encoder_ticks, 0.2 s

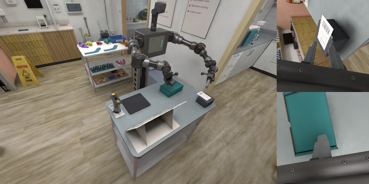R joints 89 31 -101 95 -52 12 64, 546 -101 946, -2 50 -87, 100 4 0, 0. L joints 78 35 -105 56 -10 37 -32, 743 219 950, 39 -79 -47, 1 51 -86, 30. Torso joints 766. Base. Camera 1120 -905 1659, -61 43 -66, 54 84 4
3063,2401,903,3131,1454,2186,2781,0,2940,2451,857,2686,1938,2474,1687,30,766,0,0,2048

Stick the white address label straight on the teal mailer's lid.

3063,2400,903,3132,1454,2186,2781,0,2944,2443,851,2675,1936,2468,1682,30,766,0,0,2048
